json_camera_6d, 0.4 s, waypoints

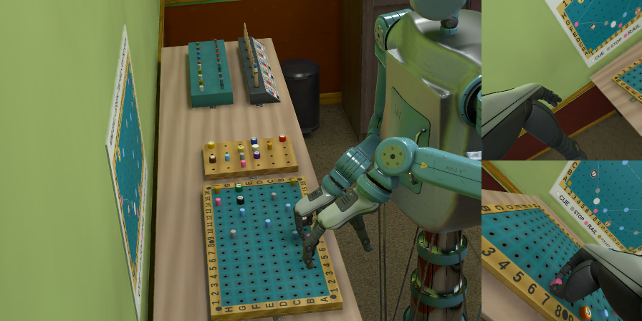R 173 192 1897, 0 86 51, -100 5 -7, 3, tips 15 33 124, 16 58 126, 6 44 64. L 182 172 1384, 6 86 51, 97 -18 18, 96, tips 15 12 123, 21 -106 124, 4 -106 125. Base. Camera 1189, -6 -86 -51
{"right": {"position": [0.173, 0.192, 1.897], "rotation": [0.083, 0.505, -0.859, -0.997, 0.046, -0.069], "gripper": 0.003, "thumb": [0.015, 0.033, 0.124], "index": [0.016, 0.058, 0.126], "middle": [0.006, 0.044, 0.064]}, "left": {"position": [0.182, 0.172, 1.384], "rotation": [-0.250, -0.478, 0.842, 0.966, -0.182, 0.184], "gripper": 0.096, "thumb": [0.015, 0.012, 0.123], "index": [0.021, -0.106, 0.124], "middle": [0.004, -0.106, 0.125]}, "base": [0.000, 0.000, 0.000]}

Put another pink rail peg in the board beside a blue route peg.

{"right": {"position": [0.174, 0.197, 1.901], "rotation": [0.078, 0.503, -0.861, -0.997, 0.043, -0.066], "gripper": 0.000, "thumb": [0.016, 0.040, 0.122], "index": [0.017, 0.050, 0.123], "middle": [0.006, 0.044, 0.064]}, "left": {"position": [0.182, 0.172, 1.384], "rotation": [-0.250, -0.478, 0.842, 0.966, -0.182, 0.184], "gripper": 0.096, "thumb": [0.015, 0.012, 0.123], "index": [0.021, -0.106, 0.124], "middle": [0.004, -0.106, 0.125]}, "base": [0.000, 0.000, 0.000]}
